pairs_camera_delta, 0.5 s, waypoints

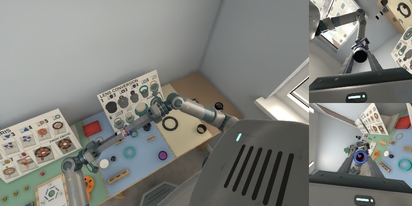R -118 126 743, -85 53 -8, 10 30 95, 55. L -159 149 739, 85 -53 8, -14 -8 99, 50. Base. Camera 1004, 3 -57 -82

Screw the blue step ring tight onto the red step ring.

R: position x=+1 y=-2 z=+0 rotation rx=-61.6 ry=+38.2 rz=-5.1 grip=-10 | L: position x=+3 y=+0 z=-1 rotation rx=+61.7 ry=-38.0 rz=+5.8 grip=-11 | base forward=+0 left=+0 turn_left=+0.0
